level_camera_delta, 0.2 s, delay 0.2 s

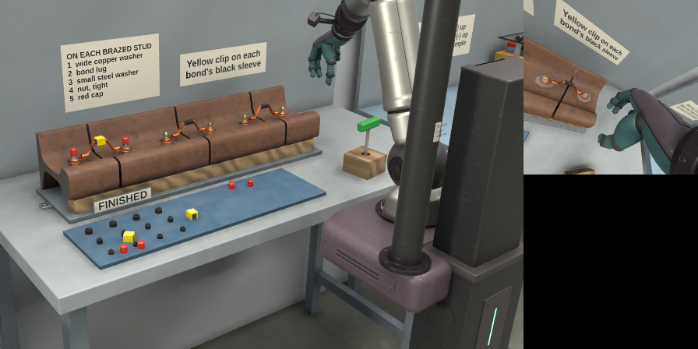R 180 510 1764, 0 100 0, -40 0 91, 52, tips 15 15 125, 23 84 126, 6 80 126, -10 40 66, -21 39 59. Base. Camera 1539, 2 41 91, 100 -4 0

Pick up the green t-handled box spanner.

R594523432500466500487t500504499i500492499m500492499r500500500l500500500 B500500500
